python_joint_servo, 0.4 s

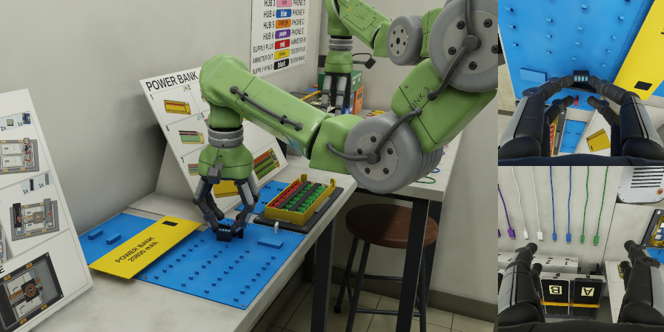R joints 52 -24 85 46 129 136 -13, 328 -514 144, 0 0 -100, 0 100 0, 126, tips 18 -74 147, 18 74 147, -18 74 147, -18 -75 146. L joints -24 -8 30 83 139 128 -15, 427 16 33, 1 -10 -99, 100 9 0, 21, tips 19 18 146, 18 -19 146, -18 -19 146, -18 19 146. Torso joints 764. Base. Camera 127 829 420, 29 -90 -31, -95 -32 3
right.servo_j([0.908, -0.413, 1.477, 0.800, 2.254, 2.366, -0.219])
right.gripper.move(0.126)
right.move_thumb(0.018, -0.074, 0.147)
right.move_index(0.018, 0.074, 0.147)
right.move_middle(-0.018, 0.074, 0.147)
right.move_ring(-0.018, -0.075, 0.146)
left.servo_j([-0.424, -0.139, 0.527, 1.447, 2.434, 2.237, -0.264])
left.gripper.move(0.021)
left.move_thumb(0.019, 0.018, 0.146)
left.move_index(0.018, -0.019, 0.146)
left.move_middle(-0.018, -0.019, 0.146)
left.move_ring(-0.018, 0.019, 0.146)
torso.move(0.764)
base.move(0.000, 0.000, 0.000)

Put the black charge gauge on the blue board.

right.move_ring(-0.018, -0.074, 0.146)
left.servo_j([-0.424, -0.145, 0.525, 1.455, 2.438, 2.227, -0.259])
left.gripper.move(0.012)
left.move_thumb(0.019, 0.013, 0.146)
left.move_index(0.018, -0.014, 0.146)
left.move_middle(-0.018, -0.014, 0.146)
left.move_ring(-0.018, 0.015, 0.146)
